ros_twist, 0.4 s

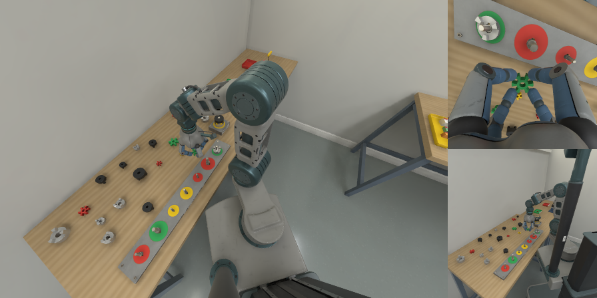R 424 198 86, 0 1 -100, -36 93 1, 35, tips 0 -26 156, 27 0 157, 0 27 156, -27 0 156. Base. Head -12 56. Camera 9 148 688, 54 -12 -83, -21 -98 0

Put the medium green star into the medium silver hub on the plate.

twist: {linear: {x: 0.045, y: -0.214, z: -0.001}, angular: {x: -0.01, y: 0.00, z: -0.63}}
gripper: {position: 0.020}
thumb: {thumb_x: 0.000, thumb_y: 0.000, thumb_z: 0.000}
index: {index_x: 0.000, index_y: 0.000, index_z: 0.000}
middle: {middle_x: 0.000, middle_y: 0.000, middle_z: 0.000}
ring: {ring_x: 0.000, ring_y: 0.000, ring_z: 0.000}
cmd_vel: {linear: {x: 0.000, y: 0.000}, angular: {z: 0.000}}
head: {pan: 0.00, tilt: 0.00}
